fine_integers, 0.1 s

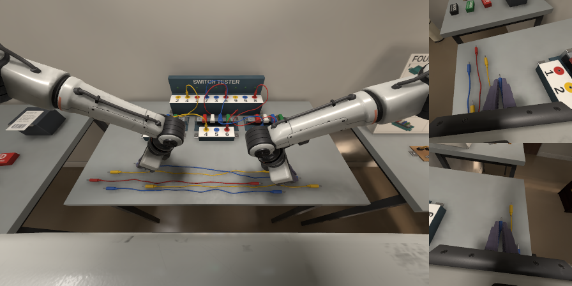R 340 -274 17, -2 -64 -76, -100 3 0, 10. L 392 271 17, 7 64 -77, 99 -10 0, 10. Base. Head 0 54. Camera 142 0 492, 58 0 -81, 0 -100 0
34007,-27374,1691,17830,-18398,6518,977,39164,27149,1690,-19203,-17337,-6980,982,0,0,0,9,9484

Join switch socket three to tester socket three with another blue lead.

33936,-27441,1521,17827,-18388,6490,0,39159,27183,1650,-19225,-17339,-6971,30,-11,-6,-1,-11,9467
